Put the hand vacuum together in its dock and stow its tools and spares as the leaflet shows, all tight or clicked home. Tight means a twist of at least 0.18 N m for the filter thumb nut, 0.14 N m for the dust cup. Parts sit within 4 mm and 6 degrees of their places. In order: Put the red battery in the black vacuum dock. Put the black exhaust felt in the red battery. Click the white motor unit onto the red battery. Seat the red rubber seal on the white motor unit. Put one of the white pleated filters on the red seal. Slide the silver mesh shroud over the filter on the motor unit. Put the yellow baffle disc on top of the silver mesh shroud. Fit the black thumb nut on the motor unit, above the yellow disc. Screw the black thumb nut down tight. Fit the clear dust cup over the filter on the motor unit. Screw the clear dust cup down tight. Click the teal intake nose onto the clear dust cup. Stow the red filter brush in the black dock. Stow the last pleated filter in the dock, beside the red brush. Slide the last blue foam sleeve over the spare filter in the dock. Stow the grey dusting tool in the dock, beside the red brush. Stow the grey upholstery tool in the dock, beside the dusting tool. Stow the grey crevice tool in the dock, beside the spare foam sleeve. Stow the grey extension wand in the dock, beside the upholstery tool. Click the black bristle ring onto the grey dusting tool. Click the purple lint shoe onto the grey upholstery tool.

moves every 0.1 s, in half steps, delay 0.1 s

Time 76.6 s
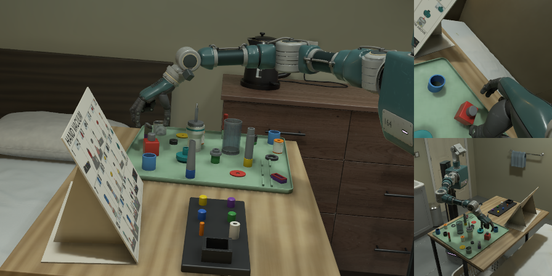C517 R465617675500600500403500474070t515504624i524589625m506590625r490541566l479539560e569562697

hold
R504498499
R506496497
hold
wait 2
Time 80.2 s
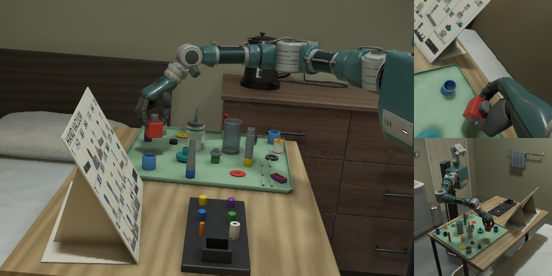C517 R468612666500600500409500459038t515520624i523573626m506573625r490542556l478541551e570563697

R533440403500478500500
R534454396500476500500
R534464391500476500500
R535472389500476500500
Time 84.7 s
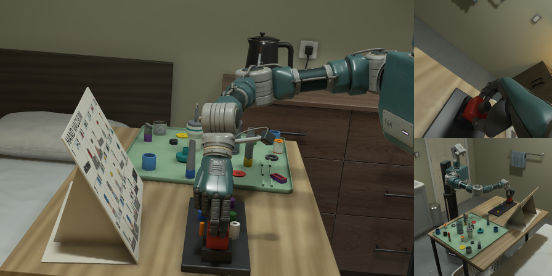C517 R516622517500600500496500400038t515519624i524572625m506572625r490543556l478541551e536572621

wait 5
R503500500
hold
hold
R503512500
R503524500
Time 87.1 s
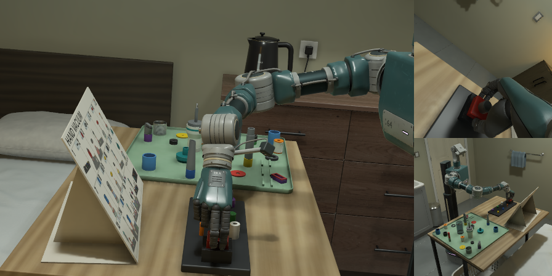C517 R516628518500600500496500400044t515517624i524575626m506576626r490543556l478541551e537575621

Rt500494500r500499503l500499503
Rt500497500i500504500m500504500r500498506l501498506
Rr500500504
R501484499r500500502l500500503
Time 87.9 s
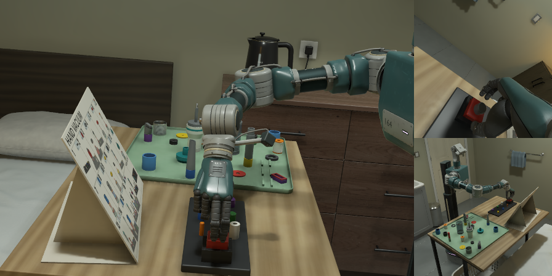C517 R516621518500600500496500400055t515512624i524582626m506582626r490541563l478539558e536571622

R518408559500496500500
R525426580500496500500r500499501
R528438594500496500500r500499501e505472595
R531452600501494499500e511476597
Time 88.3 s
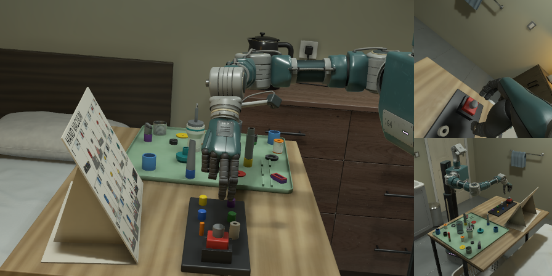C517 R520601531500600499499499400055t515512624i524582626m506582626r490541565l478539559e535561638

R532462604501494499500
R532470607
R532474610501496499500
R532480610501494499500
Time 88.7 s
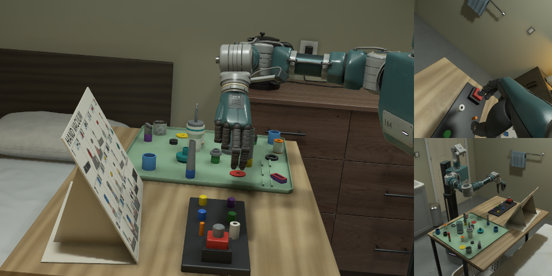C517 R525594552500600499501499400055t515512624i524582626m506582626r490540566l478539559e540559658

R534486608501494499500
R534490608501494499500e553498597
R534492611e563496598
R534494611501496499500e570498594
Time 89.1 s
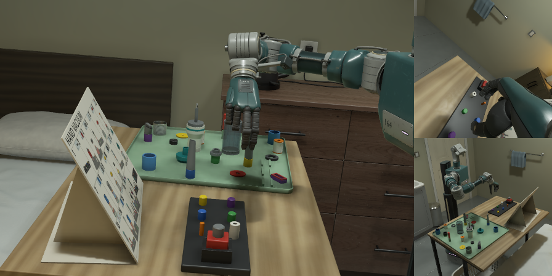C517 R531591572500600499505499400055t515512624i524582626m506582626r490540566l478539559e547559673

R534498611503494500500
R534502611
R532506613501494499500
R532506613
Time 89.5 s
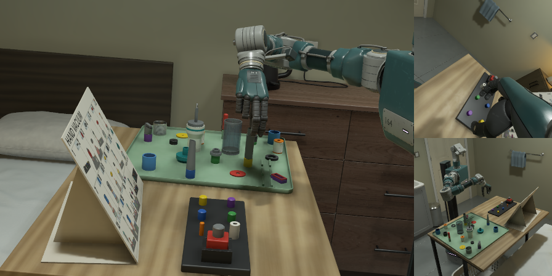C517 R537590594499600500508500400055t515512624i524582626m506582626r490540566l478539559e563559691

R532508610501494499500
R532512610
R532516610500494500500
R534518611500494500500
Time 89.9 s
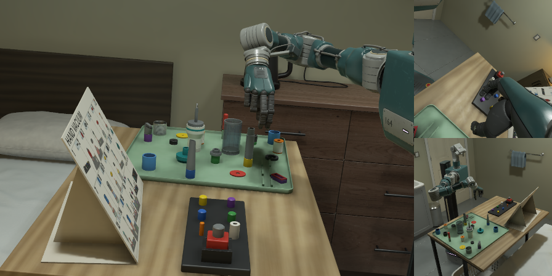C517 R543592616500600500511500401055t515512624i524582626m506582626r490540566l478539559e583558705

R532520610501494499500
R531524609503496500500e602486524
R532530607503496500500e595492514
R534532606501496499500e589490509
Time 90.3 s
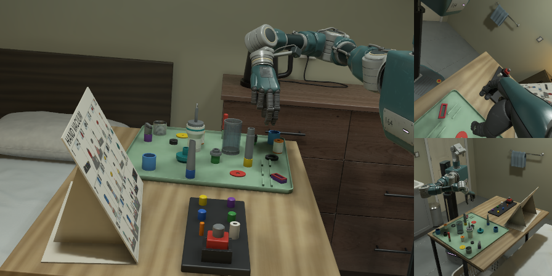C517 R550597641499600500515500401055t515512624i524582626m506582626r490540566l478539559e610554713

R532536604501496499500
R529544601501494499500
R529552599
R528558594503494500500
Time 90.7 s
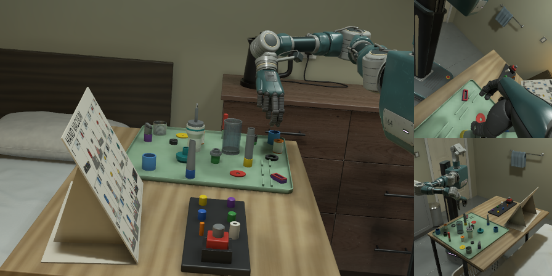C517 R555604660500600499518499402055t515512624i524582626m506582626r490540566l478539559e622552714

R527566587
R524578576503494500500
R518588562
R512584542500496500500
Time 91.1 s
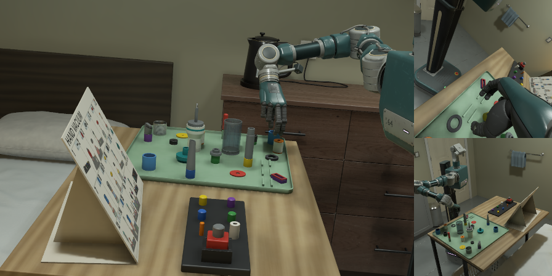C517 R560617678500600500521500402055t515512624i524582626m506582626r490540566l478539559e629550713

R507570521500496500500
R504546507
R503522500
hold
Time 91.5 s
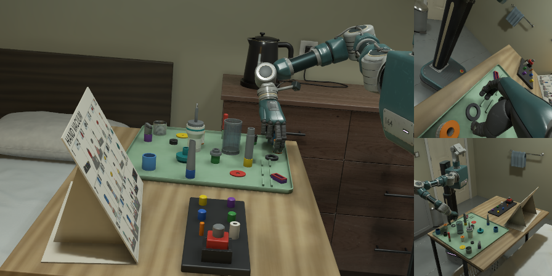C517 R562632684500600499523499403055t515512624i524582626m506582626r490540566l478539559e625550713

hold
hold
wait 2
R499498499
R497498497
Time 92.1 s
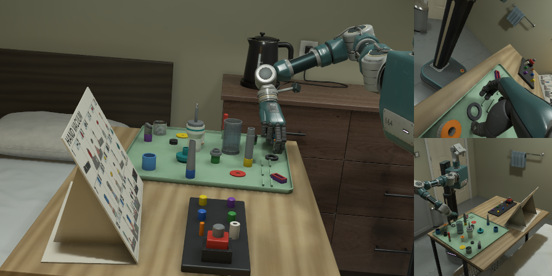C517 R562632684500600500523500403055t515512624i524582626m506582626r490540566l478539559e625550713

hold
hold
hold
R500506497
R499514496
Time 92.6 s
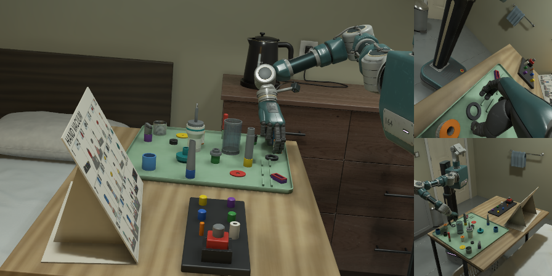C517 R561632684500600500523500403055t515512624i524582626m506582626r490540566l478539559e625550713

R500526494
R500530497
R500528497
R500520497
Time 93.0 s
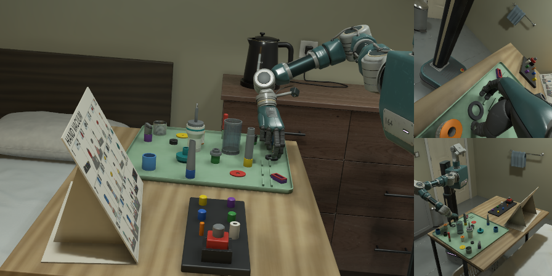C517 R561637683500600500523500403055t515512624i524582626m506582626r490540566l478539559e622551714

R501514499
R501510499
R501506499m500501500
Ri500501500
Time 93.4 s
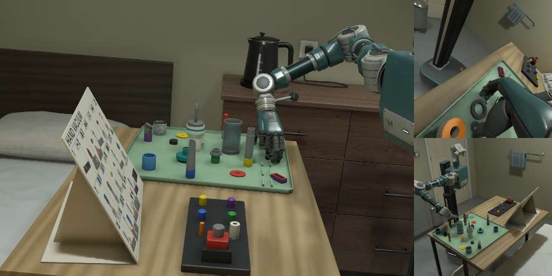C517 R561639683500600499523499403055t515512624i524581625m506581625r490540566l478539559e621551714

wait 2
R501504499t500505500i500495500m500495500
R501502499
hold
Rt500505500i500495500m500495500
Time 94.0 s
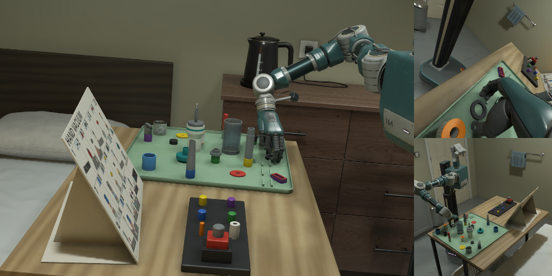C517 R561639683500600499523499403051t515514624i524580625m506580625r490540566l478539559e621551714

Rt500504500i500495500m500495500
Rt500504500i500495500
Rt500504500i500494500m500495500
Rt500504500i500494500
